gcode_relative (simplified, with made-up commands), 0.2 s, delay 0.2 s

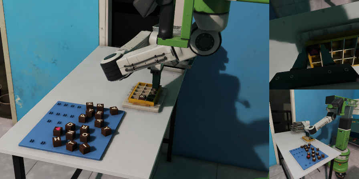R 543 -322 53, 0 0 -100, 0 100 0, 40. Base. Camera 289 1256 811, 20 -87 -45, -97 -24 4

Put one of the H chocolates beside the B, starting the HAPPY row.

G91 G1 X1.2 Y1.5 Z12.3
